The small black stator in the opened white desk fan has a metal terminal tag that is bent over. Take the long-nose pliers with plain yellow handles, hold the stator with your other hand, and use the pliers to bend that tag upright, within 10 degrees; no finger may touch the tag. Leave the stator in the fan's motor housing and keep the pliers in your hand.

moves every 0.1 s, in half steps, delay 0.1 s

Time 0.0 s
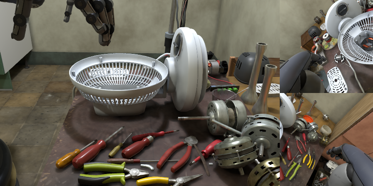C527 R476524340500600500600500501096t515488623i521606624m504606625r487607622l472604602e406521291 L462545464500600500400500499096t515512623i521394624m504394625r487393622l472396602e401536525

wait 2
Ri501500500r500489501l500498501
Ri502500500m501500500r500458494l502476507
Rm502500500r502436467l506446496
Rm502500500r503447447l507438468
Ri501500500r502475452l504461454
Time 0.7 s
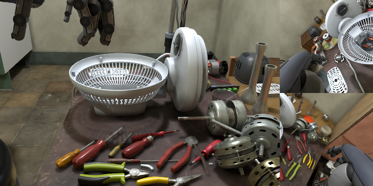C527 R476524340500600500600500501096t515488623i523605624m505606625r488552605l476565606e406521291 L462545464500600500400500499096t515512623i521394624m504394625r487393622l472396602e401536525

Rl502487462
Rl500501484
Rl501500495
Rr500500499
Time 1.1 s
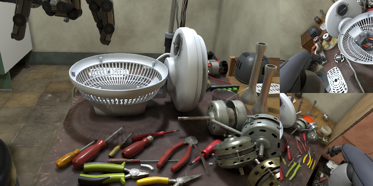C527 R476524340500600500600500501096t515488623i524605624m506606625r490540567l478539561e406521291 L462545464500600500400500499096t515512623i521394624m504394625r487393622l472396602e401536525

Rl501500498 Li501500500r500511501l500502501
Li502500500m501500500r500542494l502524507
Rl500500499 Lm502500500r502564467l506554496
Li502500500r503553448l507562468
Lr502524454l504540454
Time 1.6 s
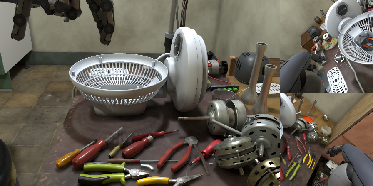C527 R476524340500600500600500501096t515488623i524605624m506606625r490540566l479539560e406521291 L462545464500600500400500499096t515512623i523395624m505394625r488448605l476435606e401536525

Lr501504475l502513464
Lr500500492l500500483
Lr500500498
R500506500 L500506500r500500498l500499497
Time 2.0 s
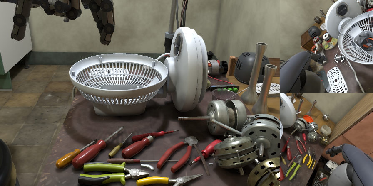C527 R476524340500600500600500501096t515488623i524605624m506606625r490540566l478539560e406521291 L462545464500600500400500499096t515512623i524395624m506394625r490460568l478462562e401536525

R500520500e500518500 L500520500l501500498e500518500
R500536500e500536500 L500536500l501500499e500536500
R500546500e500546500 L500546500e500546500
R500542500e500544500 L500542500e500544500
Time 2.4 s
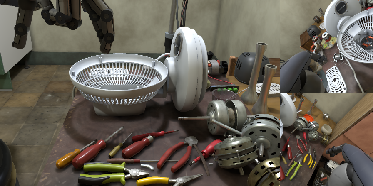C527 R476530340500600500600500501096t515488623i524605624m506606625r490540566l478539560e406527291 L462551464500600500400500499096t515512623i524395624m506394625r490460566l479461560e401543525

R500532500e503538501 L498532501e502538499
R500516500 L500516500
hold
hold
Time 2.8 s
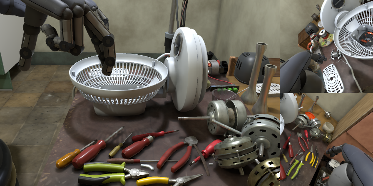C527 R477536340500600500600500501096t515488623i524605624m506606625r490540566l478539560e406532291 L462557465500600500400500499096t515512623i524395624m506394625r490460566l479461560e401548525

hold
hold
R504506500500506500500t500503501i500494501m500497500
R510512502500512500500t500511501i500485501m500488500
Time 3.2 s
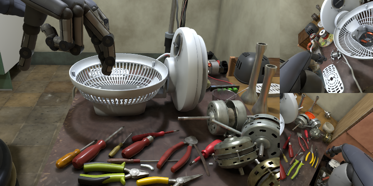C527 R477536340500600500600500499096t515488623i524604625m506606625r490540566l478539560e406532291 L462557464500600500400500499096t515512623i524395624m506394625r490460566l479461560e401548525

R517524504500520500500t500512501i500486501
R522532506500526500500t500512500i500489500m500488500
R527536506500532500500t500511500i500489500m500488500
R529536507500534500500t500513500i500489500m500488500
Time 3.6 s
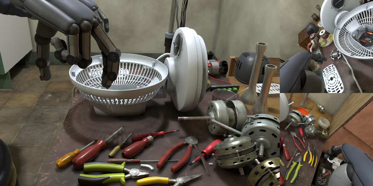C527 R481542341500600500598500481071t515503624i524587626m506591625r490540566l478539560e409534294 L462557464500600500400500499096t515512623i524395624m506394625r490460566l479461560e401548525

R529536507500532500500t500514500i500489500m500488500
R527536506500532500500t500512500i500488500m500488500
R527536506500534500500t500510500i500488500m500488500
R527536506500532500500t500509500i500487500m500488500e521494524
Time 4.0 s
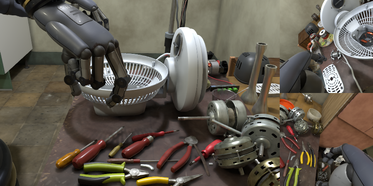C527 R487550342500600501591501458041t515518624i524572626m506575625r490540566l478539560e414536300 L462557464500600500400500499096t515512623i524395624m506394625r490460566l479461560e401548525

R528536505500532500500t500509500i500494500m500488500e519482520
R528534505500532500500t500510500i500494500m500495500e520480522
R527534508500532500500t500503500m500495500e523488529
R527536506500534500500t500504500e521488528
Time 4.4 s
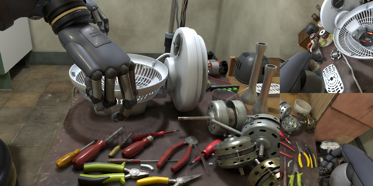C527 R493557344499600501578501437022t515528625i524564626m506566626r490540566l478539560e418533305 L462557464500600500400500499096t515512623i524395624m506394625r490460566l479461560e401548525

R527536506500534500500t500502499i500498499m500497499e522486532
R528536505500532500500t501510497i499495498m500495498r500501498l501500498e524484535
R528536505500532500500t500502499i500499499m500499499r500501500l501500500e523488538
R528536505500532500500t500506499i500498499m500497499r500501498l500500499e525488544
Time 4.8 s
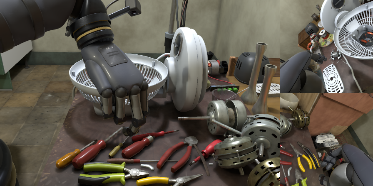C527 R499565345499600501560501420011t516534623i523560624m506561624r490540565l479539559e423530312 L462557464500600500400500499096t515512623i524395624m506394625r490460566l479461560e401548525

R529536507500532500500t501509498i500496499m500495499r500500497l500500497
R529540507500532500500t501513496i499494498m500494498r500500497l501500497
R531546506500534500500t499495502i500504502m500503502r500500502l500500501
R534552507500534500500i501506502r500500502l500500502
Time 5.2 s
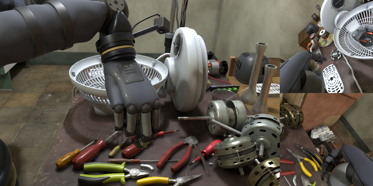C527 R506574346499600502539502408000t516542621i523556623m506557623r490540563l479539557e429531324 L462557464500600500400500499096t515512623i524395624m506394625r490460566l479461560e401548525

R536556508500532500500r500500502
R534554507499530498500m500502500r500500501l500500501
R526542504499522498500
R517528504500516500500
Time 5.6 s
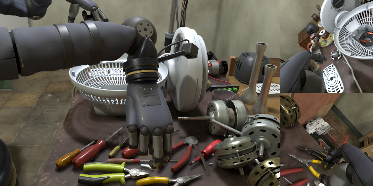C527 R513585348500600502519502402016t515531624i524562625m506562625r490540566l478539559e433534342 L462557465500600500400500499096t515512623i524395624m506394625r490460566l479461560e401548525

R509514501
hold
hold
hold
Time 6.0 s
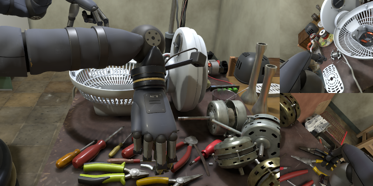C527 R514587348499600502515502401016t515531625i524562625m506562625r490540566l478539559e433534346 L462557464500600500400500499096t515512623i524395624m506394625r490460566l479461560e401548525

R499506498
R499514498
R500524496
R500530496
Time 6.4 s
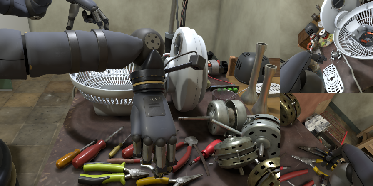C527 R514590347499600502515502401016t515531625i524562625m506562625r490540566l478539559e433535347 L462557464500600500400500499096t515512623i524395624m506394625r490460566l479461560e401548525

R500530496
R499524498
R500516500
R500512500
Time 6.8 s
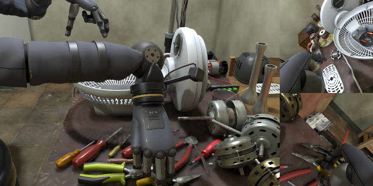C527 R514595347499600502515502401016t515531625i524562625m506562625r490540566l478539559e433538348 L462557464500600500400500499096t515512623i524395624m506394625r490460566l479461560e401548525

R500512500
R500512500
R500512500
R500514500
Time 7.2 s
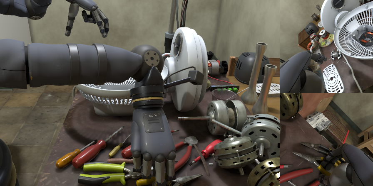C527 R514596347500600502515502401016t515531625i524562625m506562625r490540566l478539559e433538348 L462557465500600500400500499096t515512623i524395624m506394625r490460566l479461560e401548525

Rm501501501
Rt501500500
hold
Rm500502501
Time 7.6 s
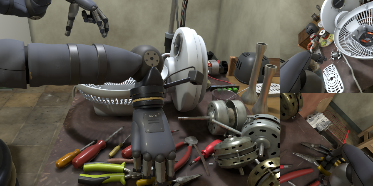C527 R514596347500600502515502401016t514531624i524562625m507562625r490540566l478539559e433538349 L462557465500600500400500499096t515512623i524395624m506394625r490460566l479461560e401548525

Rt501505500i500497501m500497501
Ri500496500m500495500
Rt501506500i500495500
Rt500501500i500501500m500494500
Rm500497500
